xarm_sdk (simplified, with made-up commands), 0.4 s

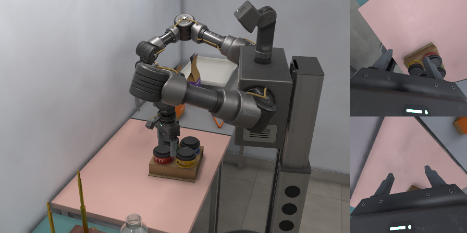R 559 -279 158, 0 0 -100, -76 -65 0, 82. L 384 165 215, 0 -1 -100, 65 -76 1, 82. Base. Camera 162 1472 1058, 13 -87 -47, -99 -15 1
right.set_servo_cartesian([559.3, -279.1, 157.8, -179.9, 0.0, -49.7])
right.set_gripper_position(633)
left.set_servo_cartesian([383.8, 164.7, 215.4, 179.5, 0.0, 40.5])
left.set_gripper_position(631)
base.move(0.0, 0.0, 0.0)

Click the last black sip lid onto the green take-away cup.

right.set_servo_cartesian([559.7, -279.7, 157.3, -179.9, 0.1, -49.7])
left.set_servo_cartesian([384.2, 168.9, 216.3, 180.1, 0.1, 40.5])
base.move(-0.2, 0.0, 0.0)
